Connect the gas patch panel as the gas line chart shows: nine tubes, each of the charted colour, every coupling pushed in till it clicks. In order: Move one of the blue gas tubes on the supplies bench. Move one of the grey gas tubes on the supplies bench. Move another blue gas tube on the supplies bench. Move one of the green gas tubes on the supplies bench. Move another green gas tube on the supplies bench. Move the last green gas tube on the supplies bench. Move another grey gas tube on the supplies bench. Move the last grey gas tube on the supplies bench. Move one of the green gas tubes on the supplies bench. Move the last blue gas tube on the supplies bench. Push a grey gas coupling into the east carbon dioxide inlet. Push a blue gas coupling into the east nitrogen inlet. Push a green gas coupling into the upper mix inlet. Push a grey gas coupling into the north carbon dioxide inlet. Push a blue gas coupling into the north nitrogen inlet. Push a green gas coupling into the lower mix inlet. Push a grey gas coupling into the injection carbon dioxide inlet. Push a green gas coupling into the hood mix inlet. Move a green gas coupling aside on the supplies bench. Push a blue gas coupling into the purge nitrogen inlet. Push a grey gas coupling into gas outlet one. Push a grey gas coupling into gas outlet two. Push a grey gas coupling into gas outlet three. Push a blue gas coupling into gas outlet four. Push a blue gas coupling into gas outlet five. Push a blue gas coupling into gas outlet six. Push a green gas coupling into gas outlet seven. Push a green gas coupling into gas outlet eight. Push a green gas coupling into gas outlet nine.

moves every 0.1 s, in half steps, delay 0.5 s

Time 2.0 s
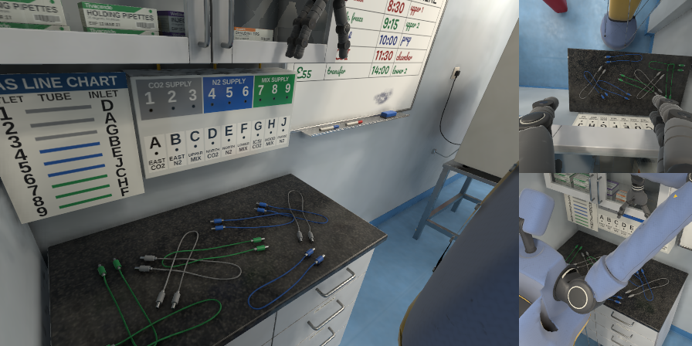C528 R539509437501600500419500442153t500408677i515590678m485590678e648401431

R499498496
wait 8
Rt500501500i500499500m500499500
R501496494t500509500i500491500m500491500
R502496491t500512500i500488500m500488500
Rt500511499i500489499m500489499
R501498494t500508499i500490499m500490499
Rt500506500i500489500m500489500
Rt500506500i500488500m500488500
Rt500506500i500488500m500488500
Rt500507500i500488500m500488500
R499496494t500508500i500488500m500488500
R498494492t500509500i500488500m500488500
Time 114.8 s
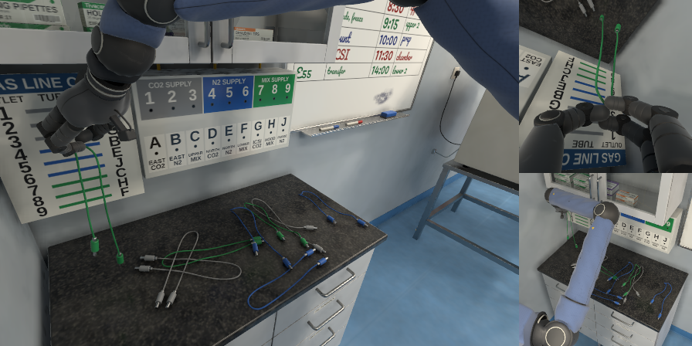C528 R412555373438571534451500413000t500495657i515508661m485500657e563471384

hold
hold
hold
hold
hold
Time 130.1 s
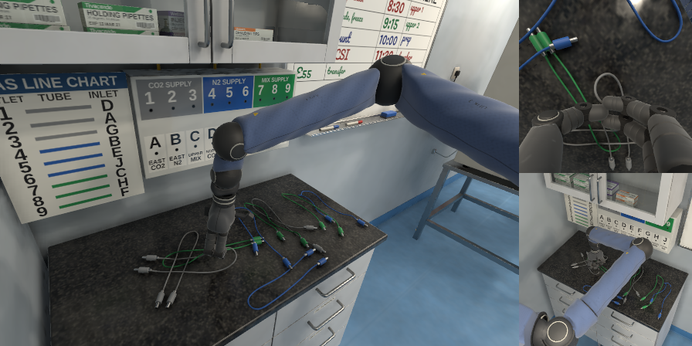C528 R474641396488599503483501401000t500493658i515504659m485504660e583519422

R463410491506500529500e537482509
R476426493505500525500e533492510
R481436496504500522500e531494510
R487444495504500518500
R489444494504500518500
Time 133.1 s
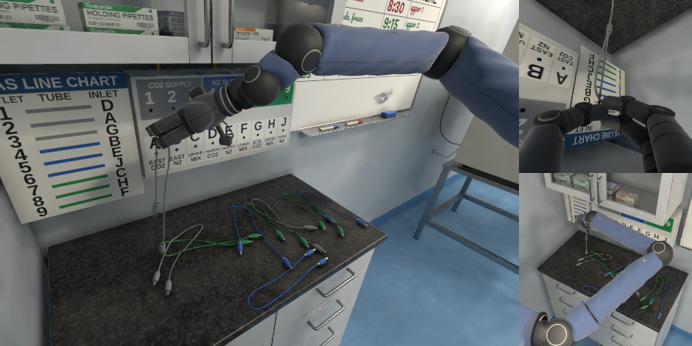C528 R445557393416550518479500402000t500493659i515504660m485504660e614504428

hold
hold
hold
hold
hold
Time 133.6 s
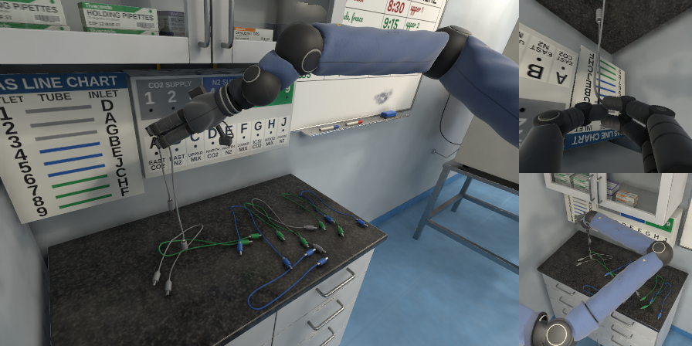C528 R445557393416550518479500402000t500493659i515504660m485504660e614504428

hold
hold
hold
hold
hold
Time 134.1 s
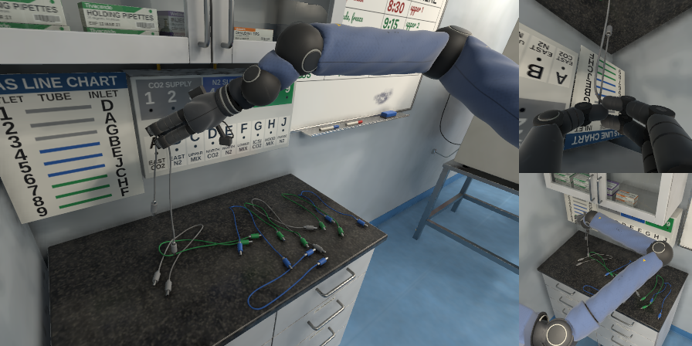C528 R445557393416550518479500402000t500493659i515504660m485504660e614504428

hold
hold
hold
hold
hold
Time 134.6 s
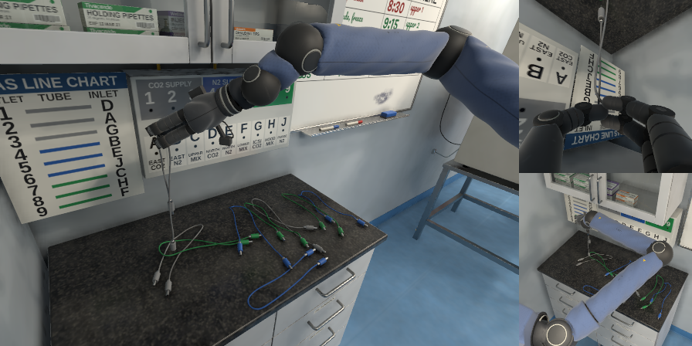C528 R445557393416550518479500402000t500493659i515504660m485504660e614504428

hold
hold
hold
hold
hold
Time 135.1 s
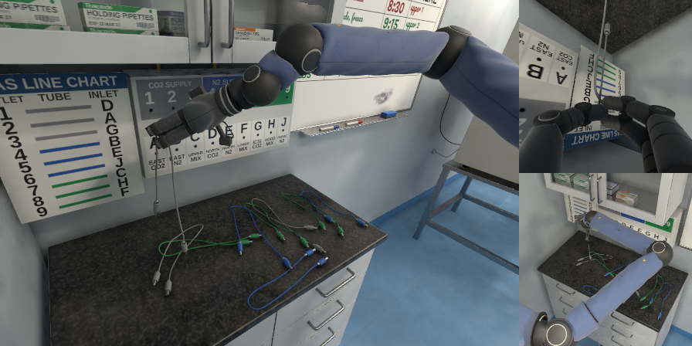C528 R445557393416550518479500402000t500493659i515504660m485504660e614504428

hold
hold
hold
hold
hold
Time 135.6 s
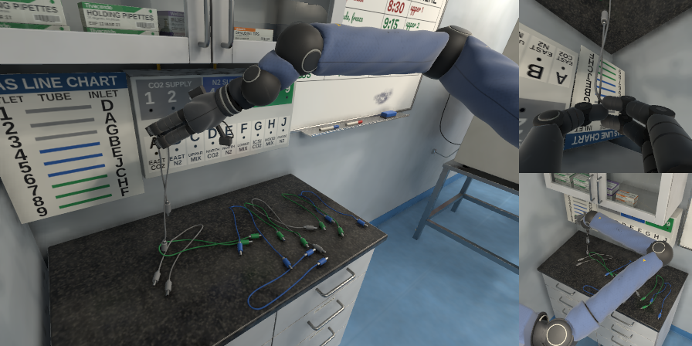C528 R445557393416550518479500402000t500493659i515504660m485504660e614504428

hold
hold
hold
hold
hold
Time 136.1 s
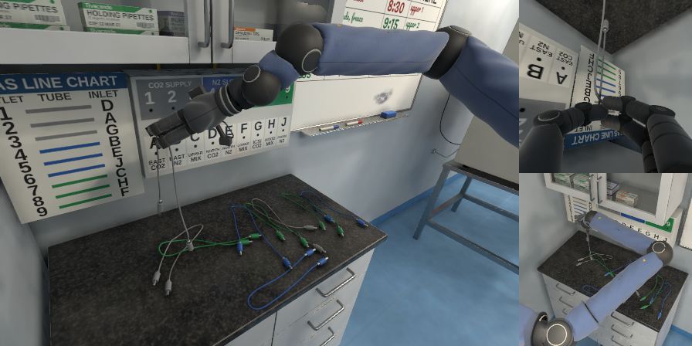C528 R445557393416550518479500402000t500493659i515504660m485504660e614504428

hold
hold
hold
hold
hold
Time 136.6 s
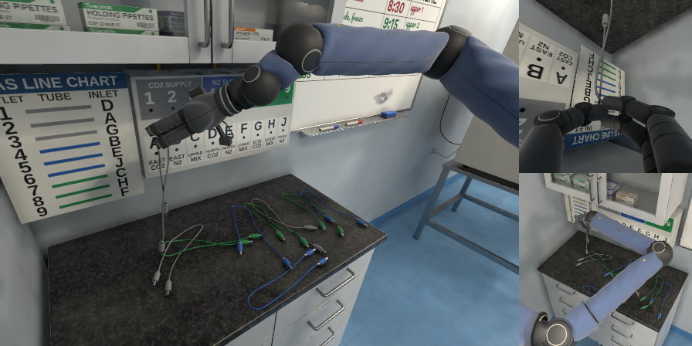C528 R445557393416550518479500402000t500493659i515504660m485504660e614504428

hold
hold
hold
hold
hold
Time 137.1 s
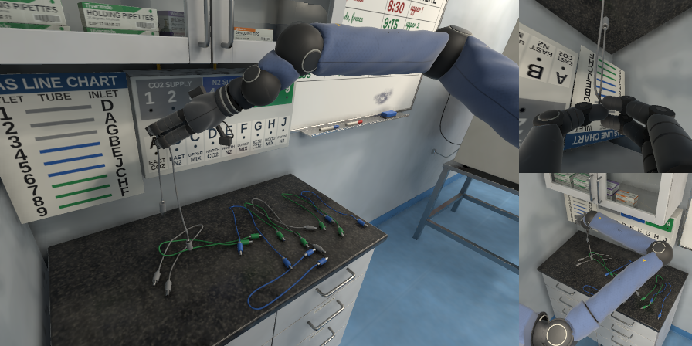C528 R445557393416550518479500402000t500493659i515504660m485504660e614504428

hold
hold
hold
hold
hold
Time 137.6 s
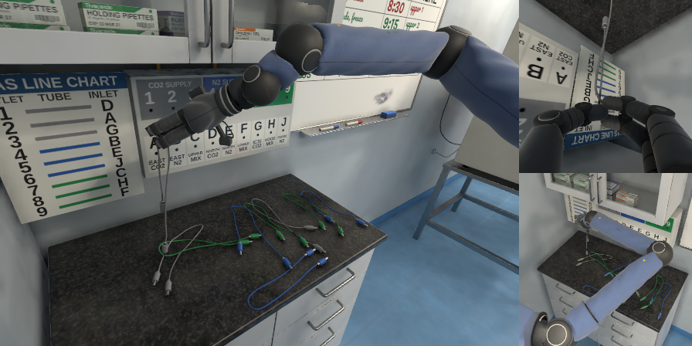C528 R445557393416550518479500402000t500493659i515504660m485504660e614504428

hold
hold
hold
hold
hold
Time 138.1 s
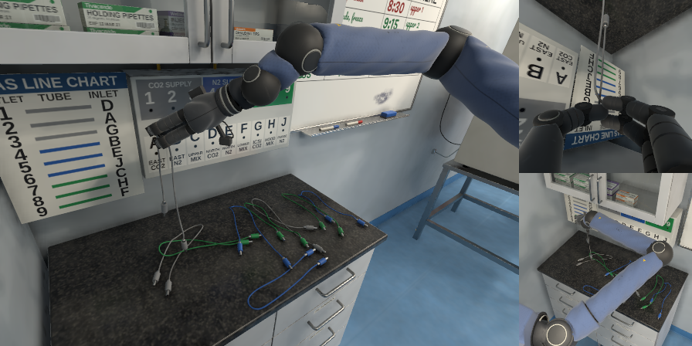C528 R445557393416550518479500402000t500493659i515504660m485504660e614504428

hold
hold
hold
hold
hold
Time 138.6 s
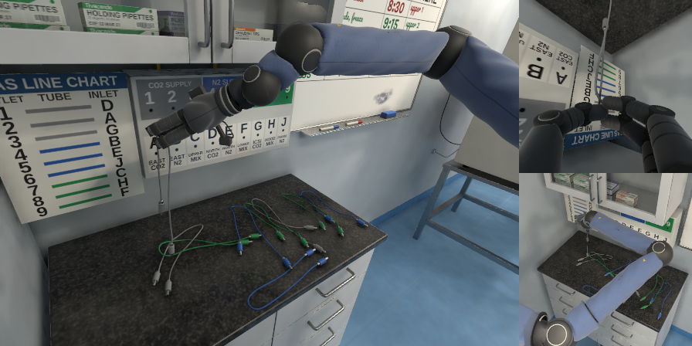C528 R445557393416550518479500402000t500493659i515504660m485504660e614504428

hold
hold
hold
hold
hold
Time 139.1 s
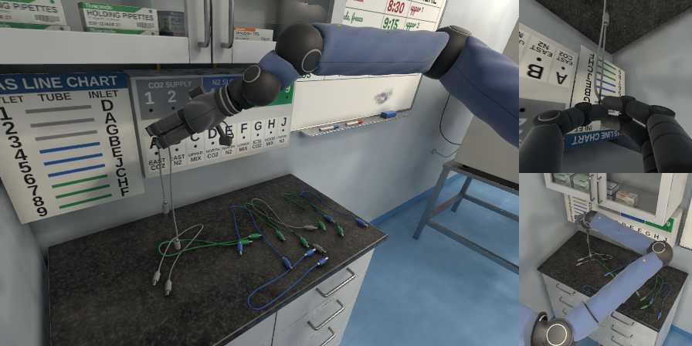C528 R445557393416550518479500402000t500493659i515504660m485504660e614504428

hold
hold
hold
hold
hold
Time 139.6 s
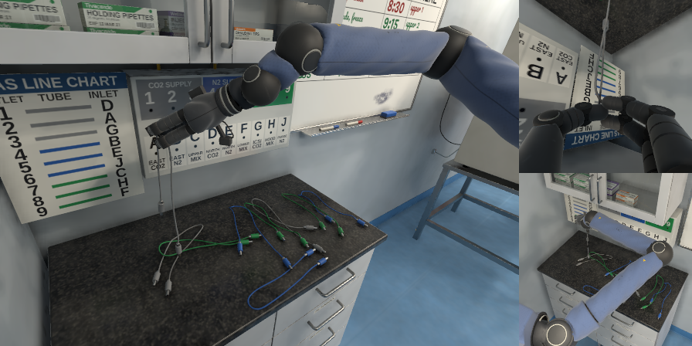C528 R445557393416550518479500402000t500493659i515504660m485504660e614504428

hold
hold
hold
hold
hold
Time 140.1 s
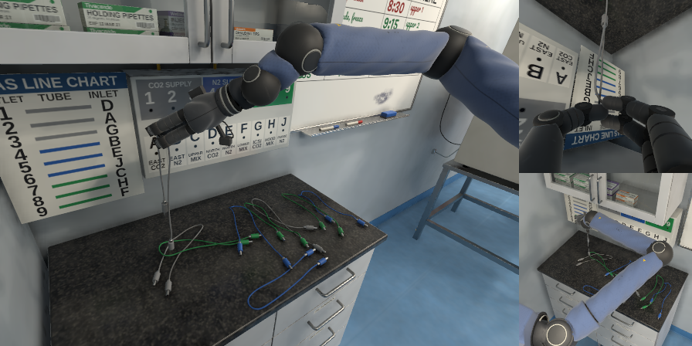C528 R445557393416550518479500402000t500493659i515504660m485504660e614504428

hold
hold
hold
hold
hold
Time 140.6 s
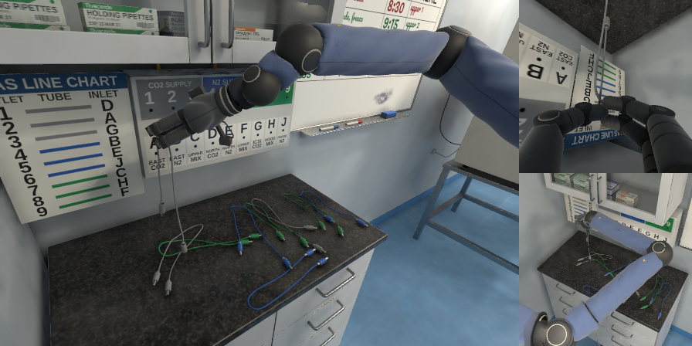C528 R445557393416550518479500402000t500493659i515504660m485504660e614504428

hold
hold
hold
hold
hold
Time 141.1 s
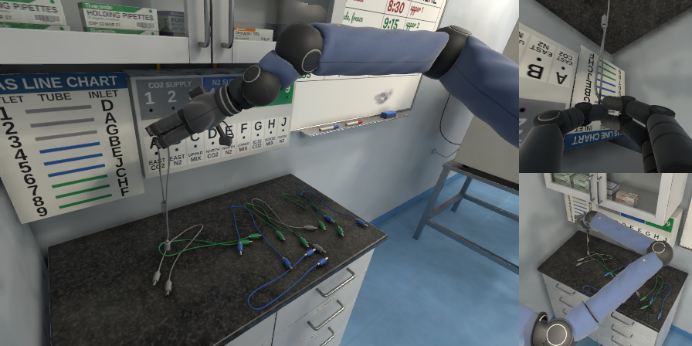C528 R445557393416550518479500402000t500493659i515504660m485504660e614504428

hold
hold
hold
hold
hold
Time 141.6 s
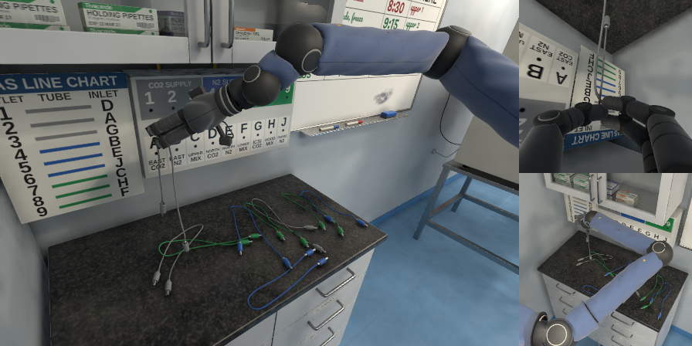C528 R445557393416550518479500402000t500493659i515504660m485504660e614504428

hold
hold
hold
hold
hold
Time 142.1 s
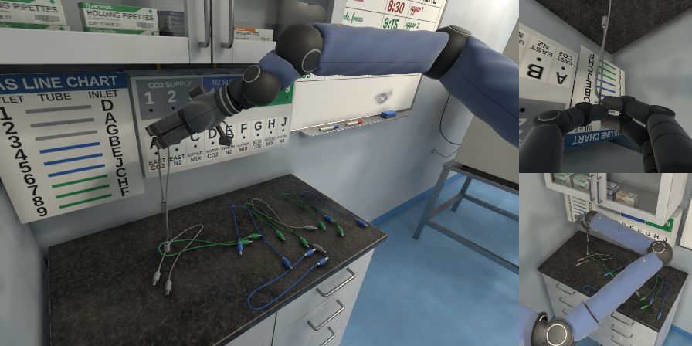C528 R445557393416550518479500402000t500493659i515504660m485504660e614504428

hold
hold
hold
hold
hold
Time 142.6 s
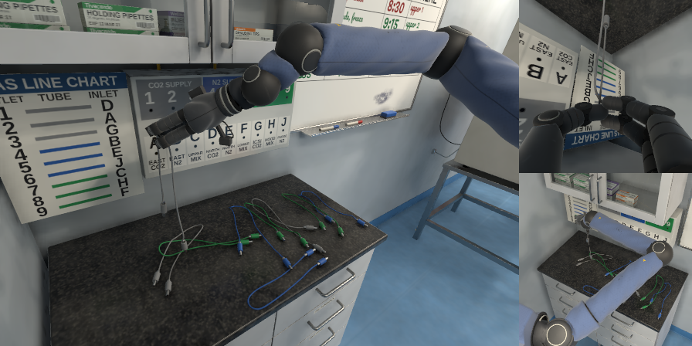C528 R445557393416550518479500402000t500493659i515504660m485504660e614504428

hold
hold
hold
hold
hold
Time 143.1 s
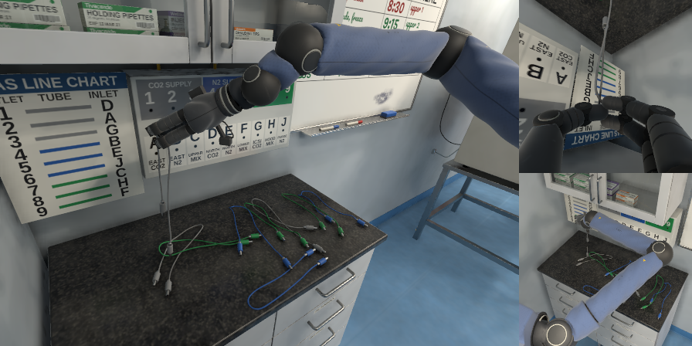C528 R445557393416550518479500402000t500493659i515504660m485504660e614504428

hold
hold
hold
hold
hold
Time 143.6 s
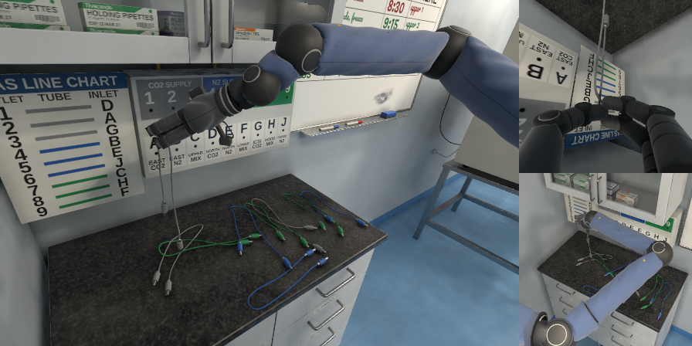C528 R445557393416550518479500402000t500493659i515504660m485504660e614504428

hold
hold
hold
hold
hold
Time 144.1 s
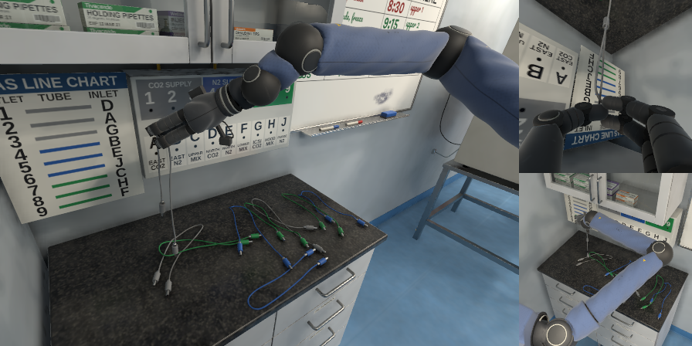C528 R445557393416550518479500402000t500493659i515504660m485504660e614504428

hold
R500496490
R498496482
R496496472
R496496462
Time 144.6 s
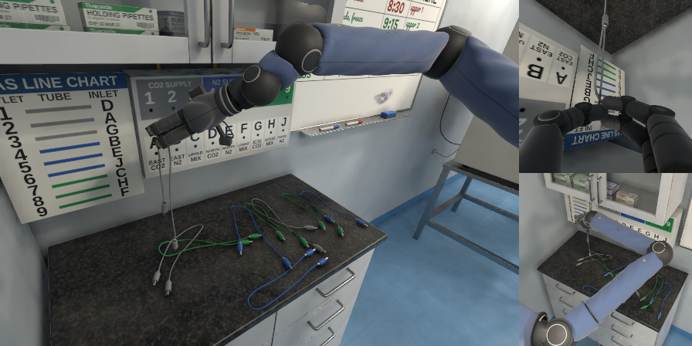C528 R445557393416550518479500402000t500493659i515504660m485504660e614504428

R495498448
R493496436e467484486
R490498422e457478480
R490496412e448476476
R488496400e439474472
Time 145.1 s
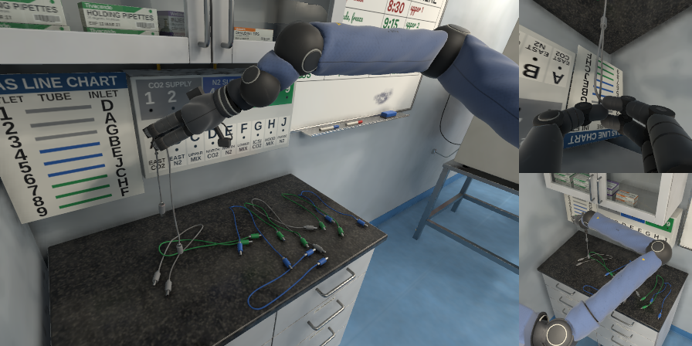C528 R444557388416550518479500402000t500493659i515504660m485504660e611503427

R488496392e432470465
R488500390e426470458
R488500390e425470454
R487502398e429472453
R489506406e433476454
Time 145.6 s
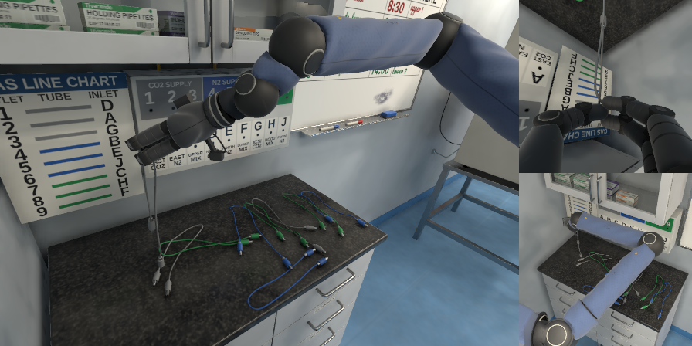C528 R442557368415550518479500402000t500493659i515504660m485504660e599496421

R492512420e439486460
R494518430e444494465
R495524444e454502473
R495528454e459508478
R497532468e469514488
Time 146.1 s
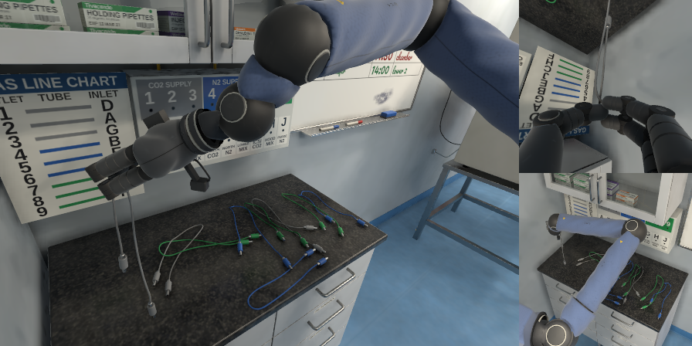C528 R439558342415550518479500402000t500493659i515504660m485504660e580487408

R498536480
R493546495499500496500
R487558509498498490500
R477570527497496486500e498554529
R468574545497494484500e506562538
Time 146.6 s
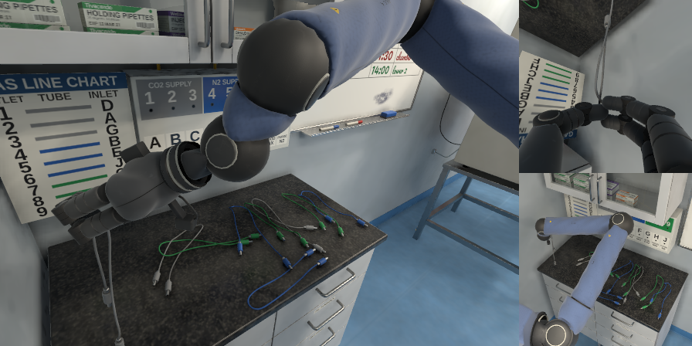C528 R438565329416550518479500402000t500493659i515504660m485504660e568486399

R458578562497490484500e513572544
R452578573497488484500e516578546
R448576584499486486500e517572541
R446574587499486484500e510562531
R451576588500484480500e498556519
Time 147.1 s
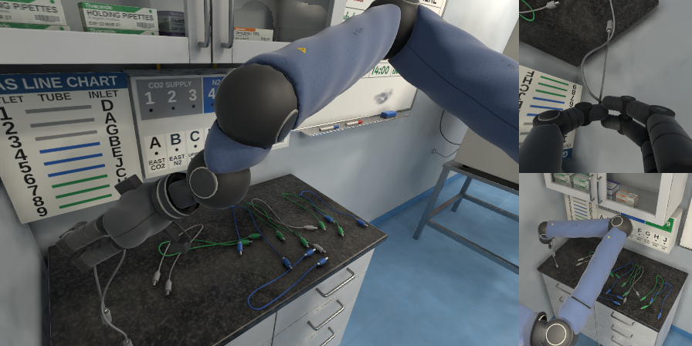C528 R433581333420558516481500402000t500493659i515504660m485504660e565496403

R456580585503484475500e482544504
R464584581508484470500e462530485
R471590577511486463500e442522467
R476594574514488458500e422518449
R482594571518488458500e407518433
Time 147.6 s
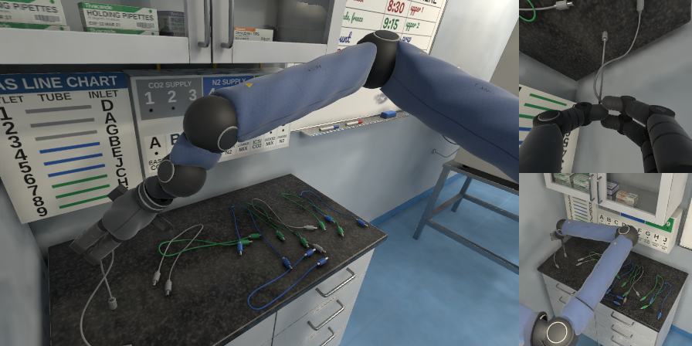C528 R420603354429570506493502400000t500493659i515504660m485504660e566512411

R482594573520492459500e400526422
R479590578521496465500
R472584583519500474500
R469578586517502482500
R472568573516504487500
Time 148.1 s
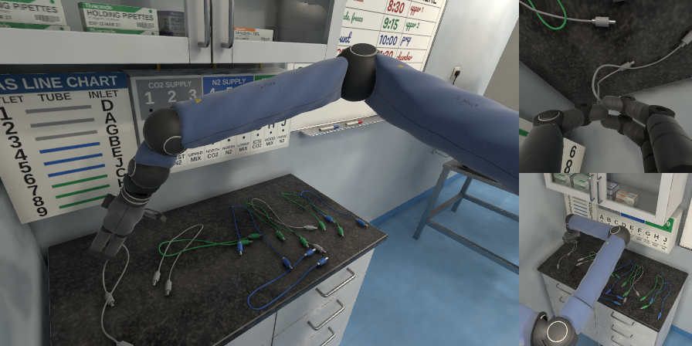C528 R412628375455589507508512401000t500493659i515504660m485504660e551517401

R478556552514504489500m500485490
R484542530513504491500t500512490i500492493m500491493
R491532518513504493500t500499496i500504498m500504498
R497516507t500490499i500513500m500513500
Rt500488501i500514501m500514501
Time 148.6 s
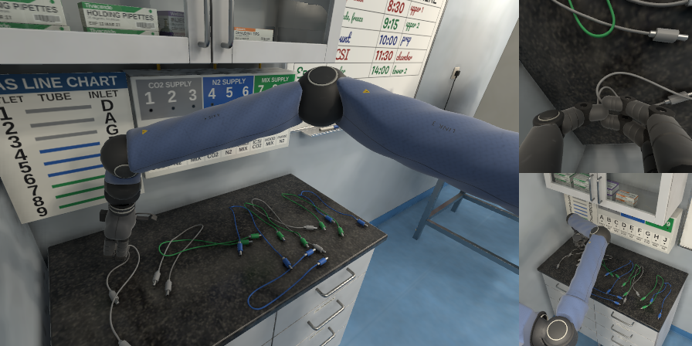C528 R405650397475595519514523404000t500493659i515504660m485503660e531530384

R502496498502500500500t500487502i500514502m500515502
Rt500495501i500509502m500510501
Rt500499500i500506501
Rt500501500
R502498498m500501500
